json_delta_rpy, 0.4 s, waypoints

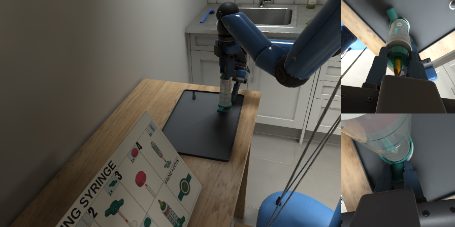R 425 -145 31, 12 57 -82, 98 -20 0, 21. L 434 -103 175, 0 1 -100, 67 -74 -1, 33. Base. Camera 238 876 696, 34 -74 -58, -93 -36 -9

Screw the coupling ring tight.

{"right": {"position": {"x": 0.5, "y": 0.0, "z": -1.0}, "rotation": {"roll": 0.1, "pitch": -0.1, "yaw": 0.1}, "grip": 0.00}, "left": {"position": {"x": 0.7, "y": -0.8, "z": -2.3}, "rotation": {"roll": -0.6, "pitch": 0.0, "yaw": -51.3}, "grip": 0.29}, "base": {"forward": 0.0, "left": 0.1, "turn_left": 0.0}}
